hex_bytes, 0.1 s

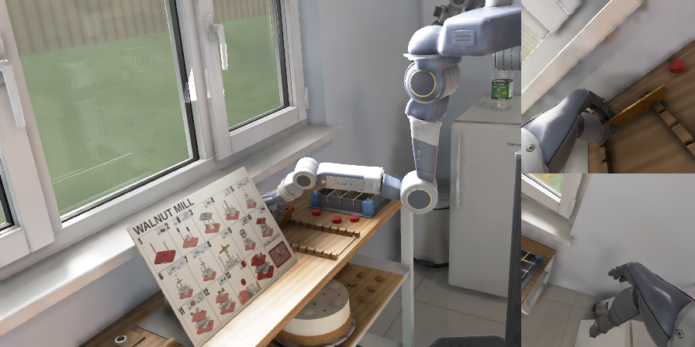R 580 284 1880, 0 100 0, -65 0 76, 96, tips 15 -12 123, 21 106 124, 4 106 125, -13 107 122, -28 104 102. L -35 660 1424, -14 99 10, 81 17 -57, 7, tips 15 -36 125, 24 -58 125, 6 -58 126, -10 -40 66, -21 -39 60. Base. Camera 706, -3 33 94, 99 10 0

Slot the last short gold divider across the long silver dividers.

800800800800800800000800800800800800800800800800800800800800800800800800800800800800FFF800800800800800800800800800800800800800800800800800800
